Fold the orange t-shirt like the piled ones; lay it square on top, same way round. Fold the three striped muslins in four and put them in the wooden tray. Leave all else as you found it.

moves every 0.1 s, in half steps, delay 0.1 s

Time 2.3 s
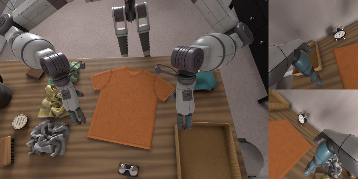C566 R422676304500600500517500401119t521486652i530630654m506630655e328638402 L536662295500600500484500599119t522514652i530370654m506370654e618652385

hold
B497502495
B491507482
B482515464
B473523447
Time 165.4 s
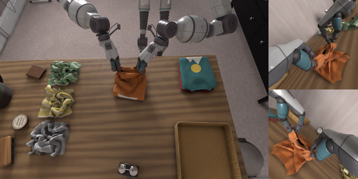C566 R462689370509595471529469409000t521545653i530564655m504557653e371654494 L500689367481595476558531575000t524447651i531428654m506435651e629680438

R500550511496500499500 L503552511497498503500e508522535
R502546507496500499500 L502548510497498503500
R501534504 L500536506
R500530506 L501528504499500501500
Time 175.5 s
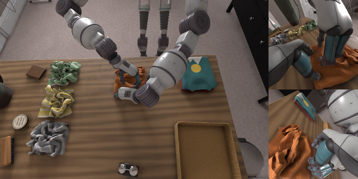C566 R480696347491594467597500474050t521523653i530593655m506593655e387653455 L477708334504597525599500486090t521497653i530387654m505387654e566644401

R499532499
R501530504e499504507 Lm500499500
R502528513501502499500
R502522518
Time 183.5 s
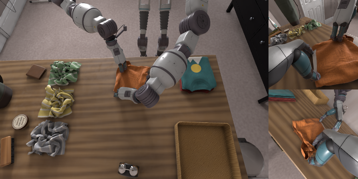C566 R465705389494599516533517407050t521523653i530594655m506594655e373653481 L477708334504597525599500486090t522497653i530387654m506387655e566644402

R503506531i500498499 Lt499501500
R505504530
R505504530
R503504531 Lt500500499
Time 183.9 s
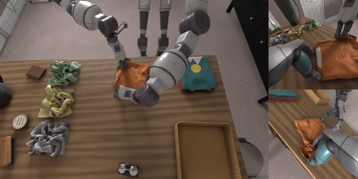C566 R465706395494599516533517407050t521523653i530593654m506593655e372652485 L477708334504597525599500486090t522498654i530387654m506387655e566644402

R502502530
R502496527
R502488524i500499501
R502480518
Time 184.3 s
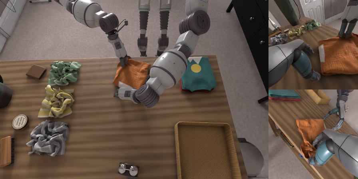C566 R466706400494599516533517407050t521523653i530593654m506593655e370650488 L477708334504597525599500486090t521498653i530387654m506387655e566644402

R500474511
R500472506
R499470504
R500472506i500500499
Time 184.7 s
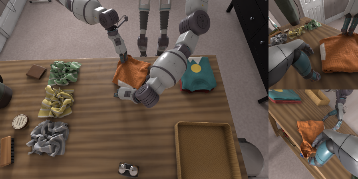C566 R466702403494599516533517407050t521523653i530593655m506593655e369648489 L477708334504597525599500486090t521498653i530387654m506387655e566644402

R500474506
R499482504i500501500e494486497
R500486503e496488496
hold
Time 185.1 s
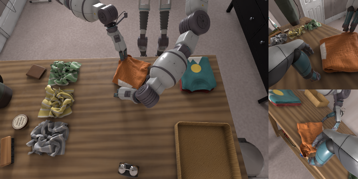C566 R466696404494599516533517407050t521523653i530593654m506593655e368646489 L477708334504597525599500486090t521498653i530387654m506387655e566644402

hold
hold
Ri500499500
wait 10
R500494500t500499500i500501500m500501500 L503490500t500496500i500502500m500501499
R500486500t500495500i500505500m500505500 L507478498t500493500i500506500m500505499
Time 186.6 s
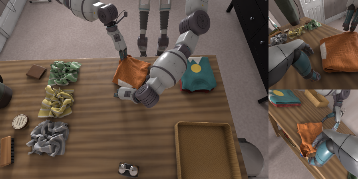C566 R466696404494598516533518407050t521523653i530593655m506593655e367645488 L477708334504597525599500486090t521498653i530387654m506387655e566644402

R500476500t500492500i500508500m500508500 L514460497t500493500m500505500
R501472499t500492500i500508500m500508500 L518450498t500493500i500506500m500505500
R507470493499502499500 L524440498500498500500i500505500m500505500
R514474486t500497500 L528438500500496500500i500502500m500501500
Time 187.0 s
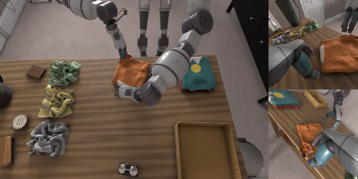C566 R466692404494598516533517407063t521517653i530600655m506600655e367644487 L479702334504597525599500486079t522491653i530392654m506392654e570643401

R521478478497504500500 L537440505499492499500t500489500i500507500m500504500
R525482474494504500500 L545448511499486499500t500500501i500501500m500502500e588500502
R528488474494504500500 L554466519496478499500e609512508
R528490474496504499500 L558480526494472500500
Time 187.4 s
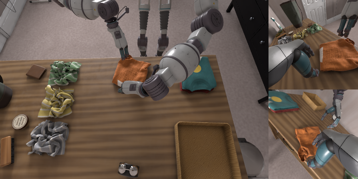C566 R470687400495599514531515406070t521513653i530603655m506603655e370647482 L487689335504597524600499491064t522483653i529399654m506396654e583642400

R528492474496504499500 L557492530493470499500
R526496473496506499500 L554496530494470497500
R529500473496506499500 L553500532494470497500
R528502471494506500500 L553502532494470497500
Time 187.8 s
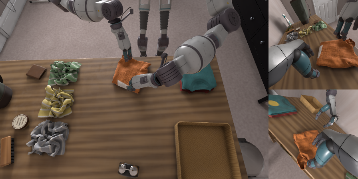C566 R476685395497599512528512405070t521513653i530603655m506603655e375652476 L498686340501598519599497511070t522487654i529397654m506396654e605646404

R529500473494504500500 L554502530493470499500
R529500473494504500500 L554500530493470499500
R526500473496504499500 L554500533494470497500e581502537
R526500473496504499500 L553498532494470497500e576498537
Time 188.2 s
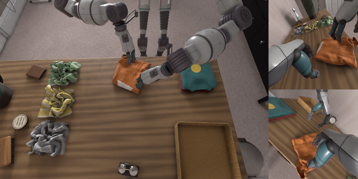C566 R481686389497600508525509404070t521513653i530603655m506603655e380657470 L509686345499599514595496532070t522487654i529397654m506396654e623649412

R528500471496504499500 L551500530494470497500e571498539
R529500473494506500500 L553502532493470499500
R529502473494506500500 L554500530493470499500
R529500473494504500500 L554500530494470497500
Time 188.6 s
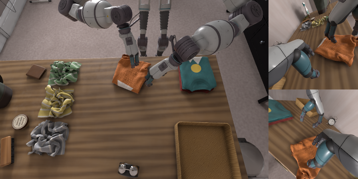C566 R487686384499600506522506403070t521513653i530603655m506603655e386661464 L519686351498600509586497552070t522487654i529397654m506396654e638649419

R528500471496504499500e525510474 L551498530493470496500
R526500473496504499500e525508474 L550498529493472496500
R525500474494504500500 L548500528493474496500
R524500478496504499500 L544502523494476497500
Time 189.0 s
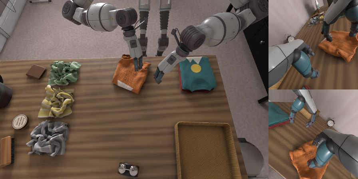C566 R492686378499600503519503402070t521513653i530603655m506603655e392663459 L530686357498600504573499569070t522487654i529397654m506396654e649649428

R518500481496504499500 L534500519496480499500
R513500487 L524500515497486497500
R508502494 L513500510499492499500
hold
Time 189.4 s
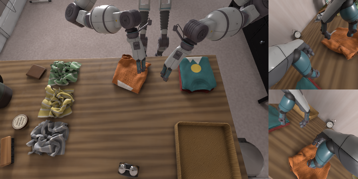C566 R496686374500600501517501401070t521513653i530603655m506603655e396665456 L537686360499600500563500578070t522487654i529397654m506396654e656649434

hold
hold
B499498500
B496494501
B491487502
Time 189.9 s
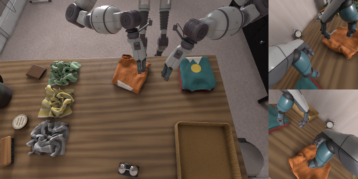C566 R497686374500600500517500401070t521513653i530603655m506603655e396666455 L538686361499600500561500579070t522487654i529397654m506396654e656649434

R496498501 B485480503
B480473503
B476468504
B474465505
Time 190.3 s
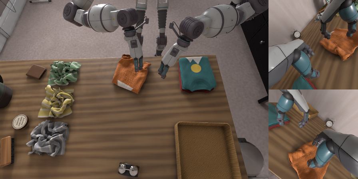C566 R491686379500600501517501402070t521513653i530603655m506603655e390665460 L532686367499600500561500579070t522487654i529397654m506396654e650649440

B473463505
B473463505
B474464505
B476467505
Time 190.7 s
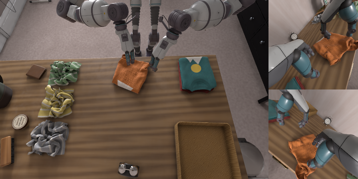C566 R479686390500600500519500402070t521513653i530603655m506603655e377665469 L520686378499600500560500580070t522487654i529397654m506396654e637649453

B479471504
B483476503
L503502497 B487482502
B492489501
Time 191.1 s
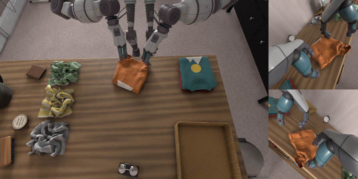C566 R469685399500600500520500402070t521513653i530603655m506603655e366666477 L510685388500600500559500581070t522487654i529397654m506396654e626649464

hold
hold
hold
hold
